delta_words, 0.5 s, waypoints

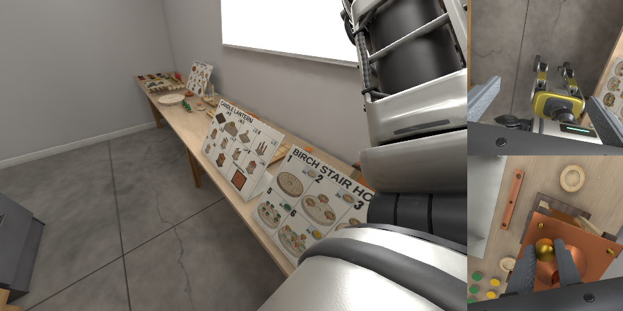R 439 296 362, 0 100 0, 35 0 94, 24. L -277 -43 45, 0 100 0, 82 0 57, 110. Base. Head -35 40. Camera 1371, 0 64 77, 100 0 0

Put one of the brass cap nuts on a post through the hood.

R left 19 down 12 away 6 close 8 L right 0 B500500500
